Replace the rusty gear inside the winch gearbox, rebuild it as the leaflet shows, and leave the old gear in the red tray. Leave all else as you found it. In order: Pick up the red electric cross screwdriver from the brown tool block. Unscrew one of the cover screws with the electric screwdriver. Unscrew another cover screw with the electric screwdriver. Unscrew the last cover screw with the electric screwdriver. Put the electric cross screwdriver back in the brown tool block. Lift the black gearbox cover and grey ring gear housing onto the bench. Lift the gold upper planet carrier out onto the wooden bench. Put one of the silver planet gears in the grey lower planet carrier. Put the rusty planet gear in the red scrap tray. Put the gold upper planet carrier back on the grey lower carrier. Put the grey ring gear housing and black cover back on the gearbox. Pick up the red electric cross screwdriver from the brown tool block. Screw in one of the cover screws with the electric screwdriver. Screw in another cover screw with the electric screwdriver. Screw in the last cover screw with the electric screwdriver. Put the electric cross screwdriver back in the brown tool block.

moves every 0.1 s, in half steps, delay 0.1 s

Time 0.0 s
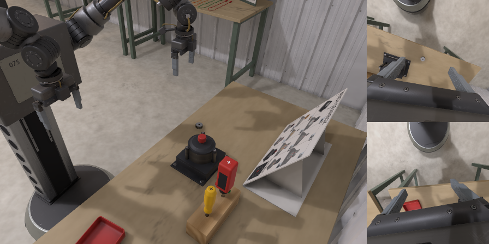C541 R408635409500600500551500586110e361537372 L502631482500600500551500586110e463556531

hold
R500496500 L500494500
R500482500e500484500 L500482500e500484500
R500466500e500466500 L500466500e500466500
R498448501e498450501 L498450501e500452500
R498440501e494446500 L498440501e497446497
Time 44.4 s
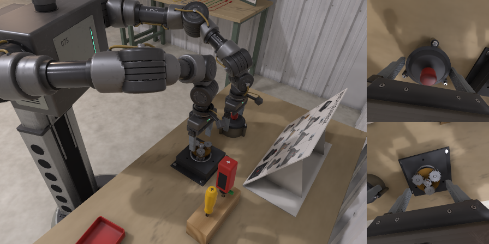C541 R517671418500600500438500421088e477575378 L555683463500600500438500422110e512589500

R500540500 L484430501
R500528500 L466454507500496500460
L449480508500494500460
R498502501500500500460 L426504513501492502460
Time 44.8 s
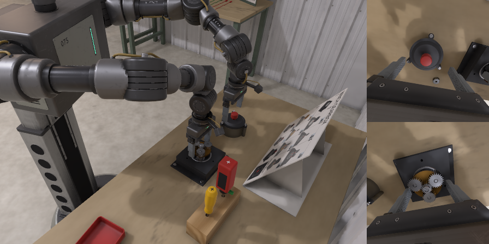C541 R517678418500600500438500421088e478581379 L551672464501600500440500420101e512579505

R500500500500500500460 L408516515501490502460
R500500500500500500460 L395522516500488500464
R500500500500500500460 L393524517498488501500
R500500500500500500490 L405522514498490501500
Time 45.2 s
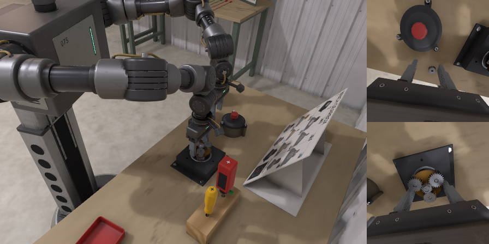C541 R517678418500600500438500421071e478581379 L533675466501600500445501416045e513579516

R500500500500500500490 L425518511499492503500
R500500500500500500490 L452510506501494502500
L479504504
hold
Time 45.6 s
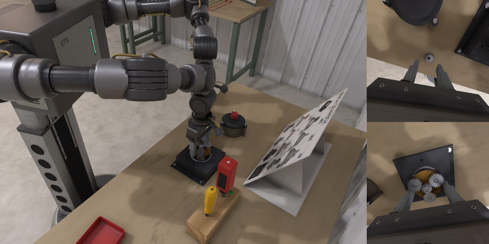C541 R517678418500600500438500421071e478581379 L521677468501600500450500414044e513582522

hold
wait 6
R503502501
hold
hold
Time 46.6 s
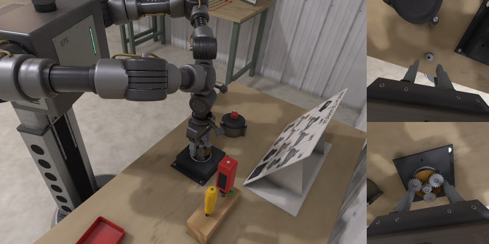C541 R517678418500600500438500421071e478581379 L520678468500600500450500414044e513582522

L500500500
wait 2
R502478499 L498518497
R502454499 L497536495e502522492
R502430499 L497556495e502532485
R495422496 L498560497
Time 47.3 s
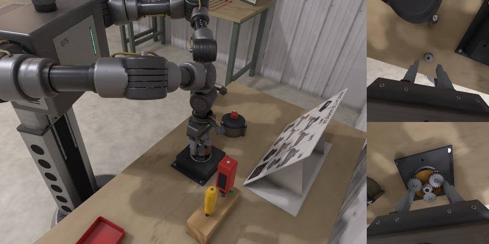C541 R517675418500600500438500421071e478579379 L520681468500600500450500414044e513584521

R484434482500496500500 L497554499
R473458465500492500500 L498546501
R459486441500488500500 L500534500
R447502425500484500500 L499528498
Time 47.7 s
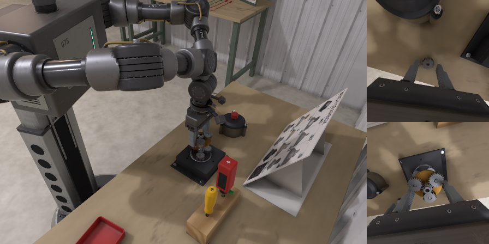C541 R515664415500600500440500420071e476571373 L520691468500600500450500414044e514591519

R435512411500480500500e467492401 L497516499
R430520405500478500500e461496399 L497506499500500500460
R426528403500480500500e457504400 L500500500499500498460
R428536406500480500500e455514404 L500500500499500498460
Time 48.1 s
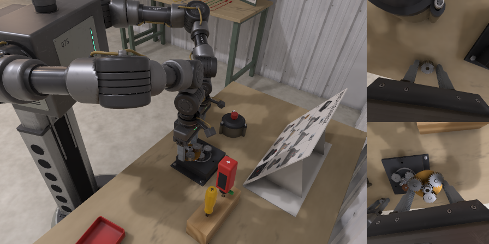C541 R504666399500600500450500413071e470569355 L520695467500600500450500414044e514594519

R431544407501480502500e453522412 L500500500500500500468
R435548411501480502500e452526419
R444552424500484500500e458530432
R456554440499486498500e467536447
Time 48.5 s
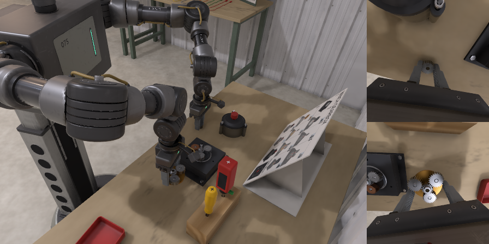C541 R491674381500600501462501407071e461573338 L520695467500600500450500414028e514594519

R472562466e485544472
R487568482500496500500e498548489
R495560496
R499546498e504542502
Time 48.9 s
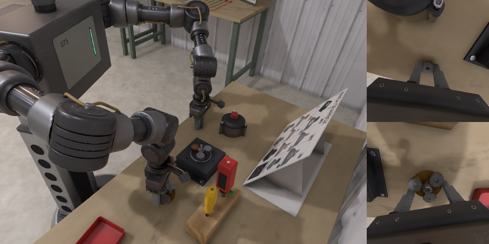C541 R484687373500600501468501405071e457581331 L520695467500600500450500414028e514594519

R498532501e498542497
R498524501e497536495
R500512500
hold
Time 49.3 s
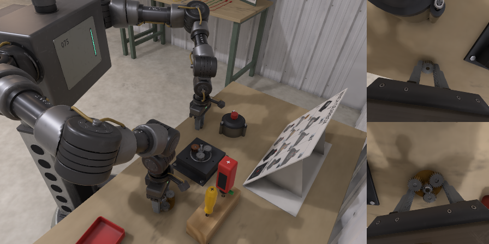C541 R484695372500600501469501405071e457589330 L520695467500600500450500414028e514594519

hold
hold
hold
hold
R500504500500500500517
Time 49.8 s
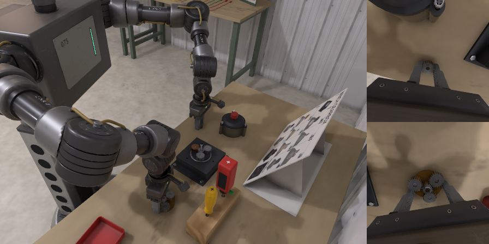C541 R484695372500600500468500405071e458590330 L520695467500600500450500414028e514594519

hold
hold
R500502500
R500488500 L500490500
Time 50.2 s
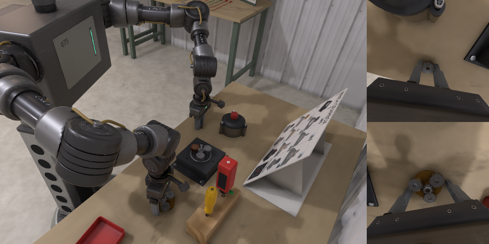C541 R484695372500600500468500405088e458590331 L520695467500600500450500414028e514594519

R500466500 L500472500
R502442503 L505456504
R506426510 L511450514
R515426524500498500460 L522458524
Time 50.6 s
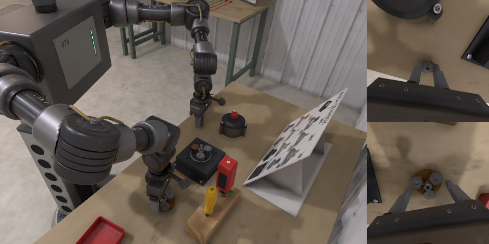C541 R484690373500600500468500405088e457586330 L520691467500600500450500414028e514591520

R529434539500498500460 L534474536
R542442556500498500460 L547488546
R556442569500498500467 L557498554
R564442580e546462578 L553500552
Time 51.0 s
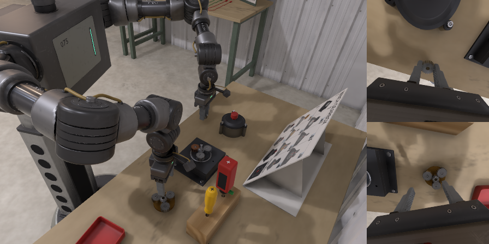C541 R489677379500600500469500405063e460578334 L526685473500600500450500414028e513586525

R567448586500498500500e547462591 L542500542
R567460590500496500500 L527498528499500498500
R570478591 L513498513
R571492592500496500500
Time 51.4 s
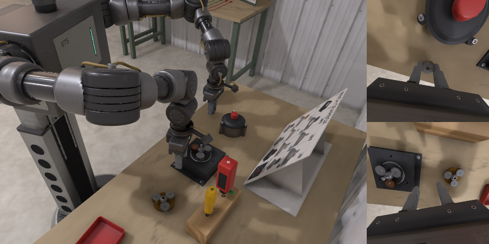C541 R502667395500600500471500404044e468571351 L535685482500600500450500414028e513586530

R570504591
R561508580
R548508562502498499500
R531504539
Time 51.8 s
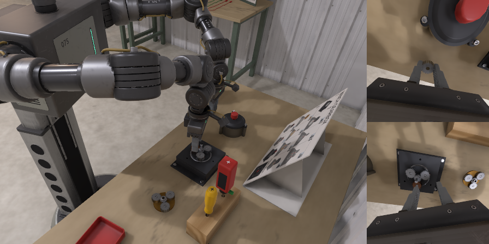C541 R515667412500600500473500404044e476573371 L535685482500600500450500414028e512586531

hold
R502502503
hold
hold
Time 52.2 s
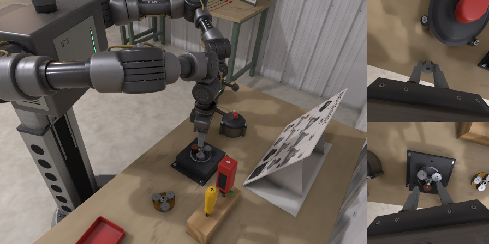C541 R519667417500600501473501404044e477575377 L535685482500600500450500414028e512586531

hold
L500500500
hold
hold
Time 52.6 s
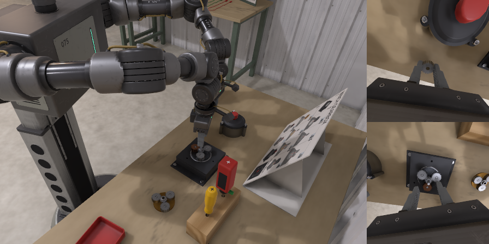C541 R519667417500600501473501404044e477575377 L535685482500600500450500414028e512586531

hold
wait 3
R491502505498516501500
R483504511498534501500
R476506517498548501500
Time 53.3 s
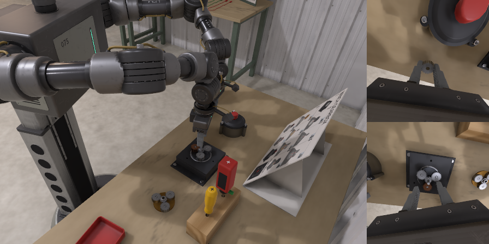C541 R518668418500600500468500405044e477575377 L535685482500600500450500414028e512586531

R476508517500554500500
R481520514500542500500
R486534508500526500500
R493546504498512501500
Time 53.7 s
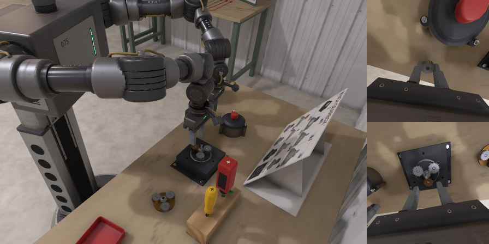C541 R514670421500600500441500419044e478579376 L535685482500600500450500414028e512586531

R498554501
R501550502
R500540500
R500522500 L499498498
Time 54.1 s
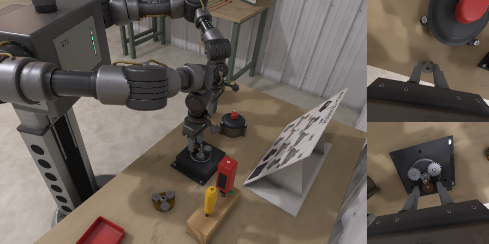C541 R513680421499600499438499422044e478586378 L535685482500600500450500414028e512586531

R497508499502500499460
R498500501502500499460
R500498500500500500460
R500500500500500500460 L500500500
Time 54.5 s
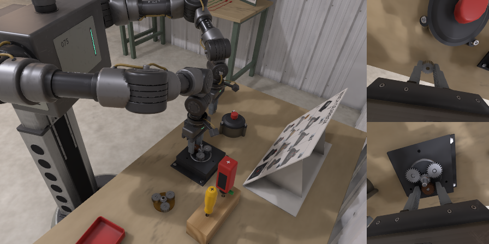C541 R513682421500600500438500422040e478588378 L535685482500600500450500414028e512586531

hold
hold
hold
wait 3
R500478500e499476498
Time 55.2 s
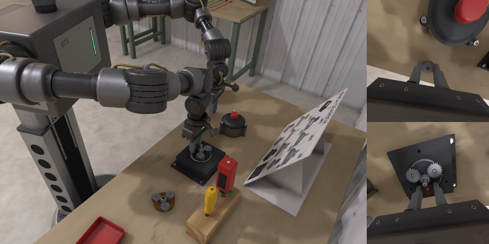C541 R513682421500600500438500422028e478588378 L535685482500600500450500414028e512586531

R500454500 L498498497e501494497
R498434497 L492490479500502500500e502488480
R493434493 L484480458500506500500
R482448478 L471472431500510500500
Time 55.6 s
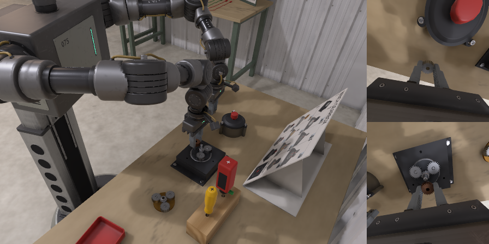C541 R513673421500600500438500422028e478581377 L534684480500600500449500414028e513585530

R470466462e486458459 L464464412500510500500
R454482444e480464437 L460460398500512500500
R440492429 L458458394500512500500
R428498418 L457458393500514500500
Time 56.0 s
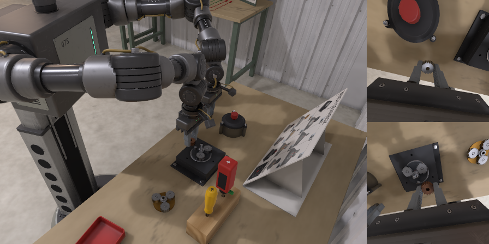C541 R507667413500600500438500422028e476574369 L528678463500600500443500418028e513582518

R424498411 L459458391500514500500
R423498409 L459464391501514502500
R423498409 L459472391500512500500
R423498409e443490408 L458482394500512500500
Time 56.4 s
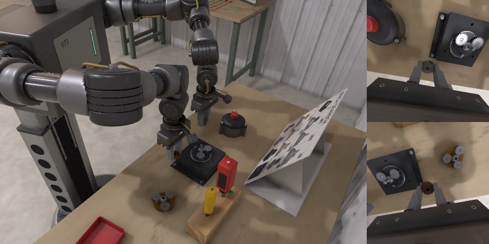C541 R493667396500600500438500422028e468572350 L520670443500600500436500423028e512578501

R423500409 L461490402500512500500
R423504409 L467494419498510501500
R421508410 L475498440497508499500
R424512411 L487498468
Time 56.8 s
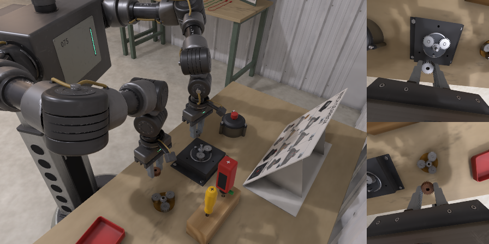C541 R478667379500600500438500422028e456571331 L513668425500600500430500428028e507577483

R424516411e414510422 L495500489500502500500
R422520412
R422520412
R424518411
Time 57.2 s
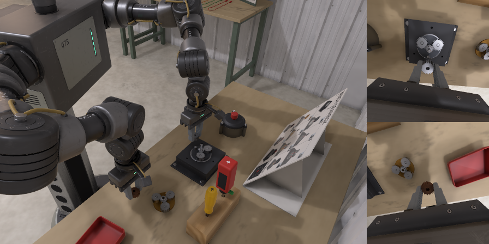C541 R463671361500600500438500422028e440574315 L512668422500600500429499429028e505578479

R424518411
R425520412
R431518418
R443514434497500499500
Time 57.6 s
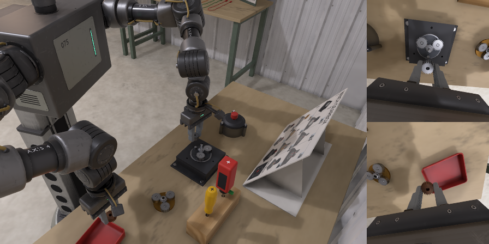C541 R449675344500600500438500422028e418579303 L512668422500600500429500429028e505578479

R459510453
R478504476
R494502490500500500500
hold
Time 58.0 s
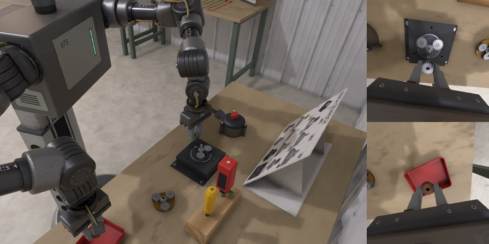C541 R442676336500600500438500421028e402583298 L512668422500600500429500429028e505578479

hold
hold
R498498501
hold
hold
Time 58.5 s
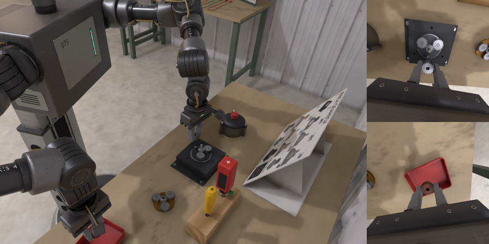C541 R442676336500600500438500421028e402583298 L512668422500600500429500429028e505578479

hold
R501518502 L504518495e497504492
R501538502 L508536490
R500558500 L508548490
R502562499 L507546496
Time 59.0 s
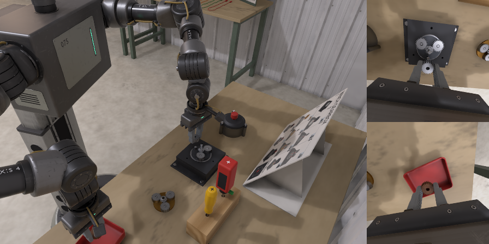C541 R442680336500600500438500421028e403584298 L513671421500600500429499429028e505579477

R500556500 L502536499
R499540503e503534501 L498524501e502512499
R498530501 L498512501e498512497
R498524501 Le499506498
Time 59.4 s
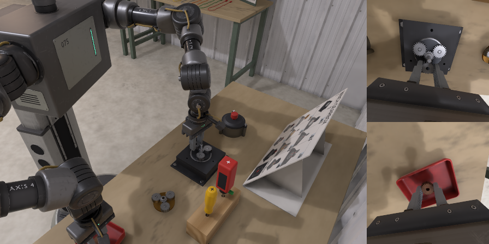C541 R442690336500600500438500421028e406590298 L514679421500600500429499429028e504584476

R500516500
hold
hold
hold
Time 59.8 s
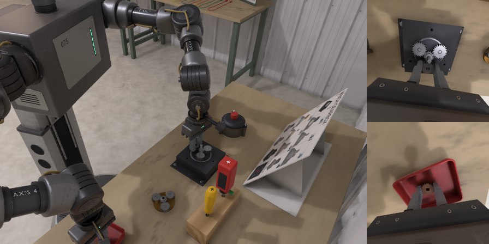C541 R442694336500600500438500421028e406593299 L513680421500600500429500429028e504585476

hold
R498500501500500500516
hold
hold
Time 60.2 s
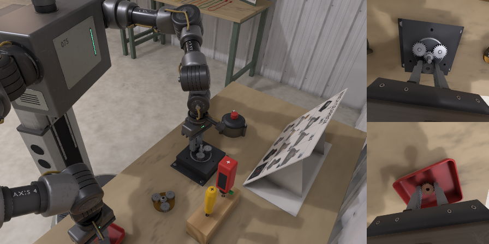C541 R442694336500600500438500421038e406593298 L514680421500600500429500429028e504585476

hold
R500486500 L500502500
R500464500 L500508500
R503442501 L500512500
